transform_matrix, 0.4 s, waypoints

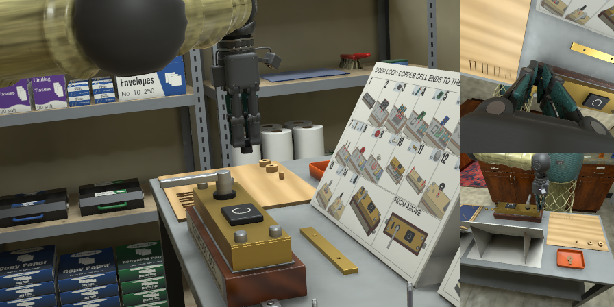R 678 -62 163, 2 0 -100, 7 -100 0, 11. Camera 509 -1206 381, 12 97 -21, 99 -14 -8
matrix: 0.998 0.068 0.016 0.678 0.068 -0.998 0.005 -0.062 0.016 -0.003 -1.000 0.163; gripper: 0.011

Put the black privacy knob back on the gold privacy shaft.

matrix: 0.998 0.063 0.003 0.621 0.063 -0.998 0.000 -0.114 0.003 0.000 -1.000 0.148; gripper: 0.000
